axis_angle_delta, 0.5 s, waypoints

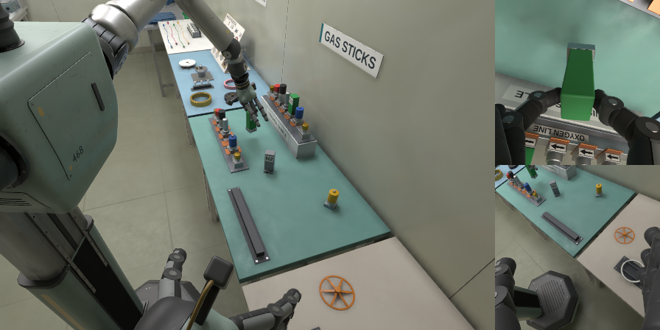R 421 -272 463, 25 77 -58, 91 -39 -13, 126, tips 0 -75 145, 23 74 147, 0 74 147, -23 74 147. L 426 656 141, 23 13 -96, -58 81 -3, 23, tips 0 21 144, 23 -88 141, 0 -20 146, -23 -84 142. Base. Camera 450 -425 798, -3 75 -67, 100 4 0

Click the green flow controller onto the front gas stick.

right position: 0.1 0.0 -0.1; rotation: -0.53 0.80 -0.28 0.1
left position: -4.9 -3.7 2.7; rotation: 0.00 0.00 -1.00 53.6; gripper: 0.8; thumb: 0.0 -2.8 -1.5; index: 0.0 0.2 0.1; middle: 0.0 4.4 -2.7; ring: 0.0 0.7 0.3
base: 0.0 0.0 0.0
